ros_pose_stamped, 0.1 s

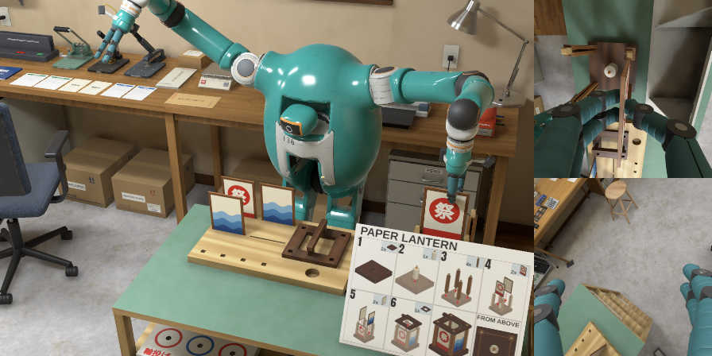R 405 -522 525, 59 -29 -75, -68 -68 -28, 126, tips 0 -75 146, 12 74 147, -12 74 147. L 456 525 317, -9 -1 -100, 100 4 -9, 0, tips 0 8 145, 12 -8 146, -12 -7 146. Base. Camera 1924 715 1221, -78 -37 -51, -41 91 -3
right_pose: {position: {x: 0.4047, y: -0.5225, z: 0.5251}, orientation: {x: 0.844, y: -0.402, z: 0.353, w: 0.004}}
right_gripper: {position: 0.1261}
right_thumb: {thumb_x: 0.0000, thumb_y: -0.0749, thumb_z: 0.1456}
right_index: {index_x: 0.0115, index_y: 0.0737, index_z: 0.1467}
right_middle: {middle_x: -0.0115, middle_y: 0.0736, middle_z: 0.1467}
left_pose: {position: {x: 0.4562, y: 0.5247, z: 0.3172}, orientation: {x: -0.693, y: -0.720, z: 0.034, w: 0.028}}
left_gripper: {position: 0.0000}
left_thumb: {thumb_x: 0.0000, thumb_y: 0.0080, thumb_z: 0.1448}
left_index: {index_x: 0.0115, index_y: -0.0075, index_z: 0.1460}
left_middle: {middle_x: -0.0115, middle_y: -0.0074, middle_z: 0.1462}
base: {forward: 0.0000, left: 0.0000, turn_left: 0.000}

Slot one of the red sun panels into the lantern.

right_pose: {position: {x: 0.4048, y: -0.5223, z: 0.5252}, orientation: {x: 0.845, y: -0.402, z: 0.353, w: 0.004}}
left_pose: {position: {x: 0.4564, y: 0.5247, z: 0.2911}, orientation: {x: -0.693, y: -0.720, z: 0.034, w: 0.028}}
left_thumb: {thumb_x: 0.0000, thumb_y: -0.0065, thumb_z: 0.1373}
left_index: {index_x: 0.0115, index_y: 0.0050, index_z: 0.1405}
left_middle: {middle_x: -0.0115, middle_y: 0.0051, middle_z: 0.1407}
base: {forward: 0.0000, left: 0.0002, turn_left: 0.000}
